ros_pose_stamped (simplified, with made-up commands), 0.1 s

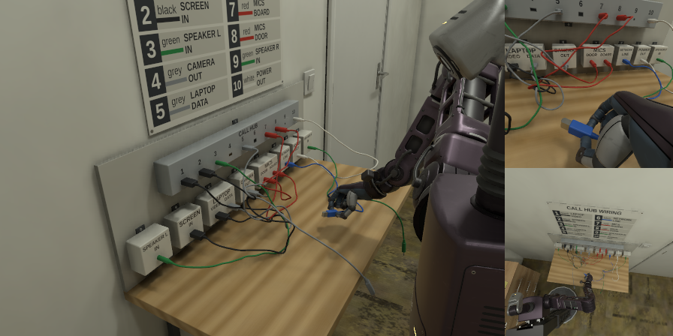R 273 -433 919, 45 37 -81, 63 -78 0, 3, tips 14 27 91, 15 48 93, 6 38 53, -8 36 47, -18 35 43. Base. Camera 193 422 1422, 30 -87 -40, -95 -30 -5
pose: {position: {x: 0.2732, y: -0.4325, z: 0.9188}, orientation: {x: -0.896, y: -0.317, z: -0.291, w: 0.105}}
gripper: {position: 0.0030}
thumb: {thumb_x: 0.0138, thumb_y: 0.0272, thumb_z: 0.0909}
index: {index_x: 0.0151, index_y: 0.0482, index_z: 0.0928}
middle: {middle_x: 0.0055, middle_y: 0.0375, middle_z: 0.0526}
ring: {ring_x: -0.0082, ring_y: 0.0356, ring_z: 0.0467}
little: {little_x: -0.0183, little_y: 0.0347, little_z: 0.0427}
base: {forward: 0.0000, left: 0.0000, turn_left: 0.000}

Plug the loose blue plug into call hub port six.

pose: {position: {x: 0.2727, y: -0.4327, z: 0.9255}, orientation: {x: -0.896, y: -0.317, z: -0.291, w: 0.105}}
gripper: {position: 0.0000}
thumb: {thumb_x: 0.0156, thumb_y: 0.0404, thumb_z: 0.0848}
index: {index_x: 0.0182, index_y: 0.0354, index_z: 0.0852}
middle: {middle_x: 0.0055, middle_y: 0.0375, middle_z: 0.0525}
ring: {ring_x: -0.0083, ring_y: 0.0358, ring_z: 0.0464}
little: {little_x: -0.0179, little_y: 0.0347, little_z: 0.0427}
base: {forward: 0.0000, left: 0.0001, turn_left: 0.000}
